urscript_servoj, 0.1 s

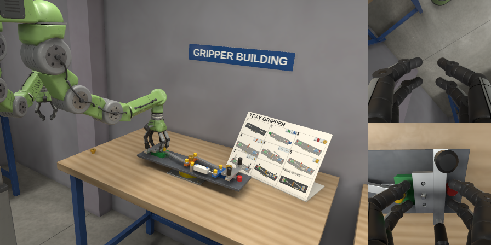R joints 2 27 23 47 140 119 46, 616 -215 937, -1 0 -100, -3 100 0, 59, tips 18 -37 146, 18 38 147, -18 38 147, -18 -38 146. L joints 31 -8 49 78 106 164 41, 426 402 1011, 0 0 -100, -83 55 0, 23, tips 19 19 146, 18 -19 146, -18 -19 146, -18 18 146. Torso joints 836. Base. Camera -465 -1075 1534, 80 52 -32, 56 -83 4
servoj([0.0354, 0.4690, 0.4023, 0.8131, 2.4400, 2.0810, 0.8006]) # right
rq_move(136) # right
set_thumb([0.018, -0.037, 0.146]) # right
set_index([0.018, 0.038, 0.147]) # right
set_middle([-0.018, 0.038, 0.147]) # right
set_ring([-0.018, -0.038, 0.146]) # right
servoj([0.5366, -0.1426, 0.8485, 1.3576, 1.8455, 2.8626, 0.7234]) # left
rq_move(209) # left
set_thumb([0.019, 0.019, 0.146]) # left
set_index([0.018, -0.019, 0.146]) # left
set_middle([-0.018, -0.019, 0.146]) # left
set_ring([-0.018, 0.018, 0.146]) # left
set_torso([0.836])
set_base([0.000, 0.000, 0.0000])

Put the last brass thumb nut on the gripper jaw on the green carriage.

servoj([0.0321, 0.4478, 0.4595, 0.8286, 2.3929, 2.1613, 0.7529]) # right
set_thumb([0.018, -0.038, 0.146]) # right
set_index([0.018, 0.037, 0.147]) # right
set_middle([-0.018, 0.039, 0.147]) # right
servoj([0.5371, -0.1436, 0.8493, 1.3579, 1.8455, 2.8628, 0.7228]) # left
set_index([0.018, -0.020, 0.146]) # left
set_base([0.000, 0.000, 0.0001])
